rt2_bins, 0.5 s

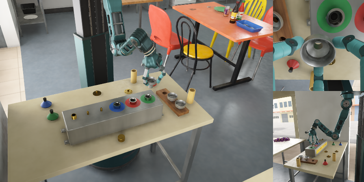R 453 -39 180, 0 1 -100, -74 -67 -1, 52, tips 0 -36 152, 30 17 152, -29 17 152. Base. Camera 1113 -775 831, -58 56 -59, 68 74 3

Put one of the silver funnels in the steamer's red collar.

0 131 53 128 127 129 102 190 128 128 128 128 128 128 128 128 128 128 128 128
